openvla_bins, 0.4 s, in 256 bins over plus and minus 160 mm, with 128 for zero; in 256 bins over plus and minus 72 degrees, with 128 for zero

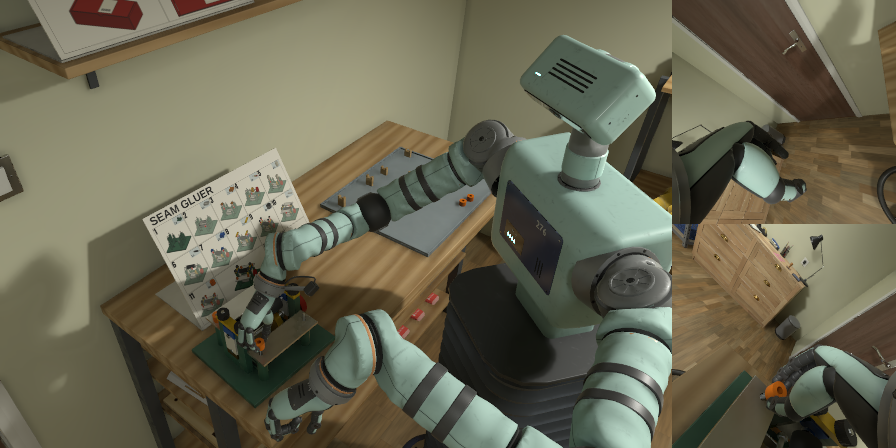R -158 243 1104, 0 80 60, -67 45 -59, 14, tips 12 25 104, 20 51 106, 5 51 105. L -58 295 766, 1 80 61, 97 -14 18, 20, tips 13 -16 104, 12 -62 105, 5 -36 62. Base. Camera 992, 0 -79 -61

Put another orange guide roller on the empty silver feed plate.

128 134 132 128 128 128 0 128 128 128 128 128 128 128 128 128 128 128 128 128 128 128 64 128 128 128 128 128 128 128 128 128 128 128 128
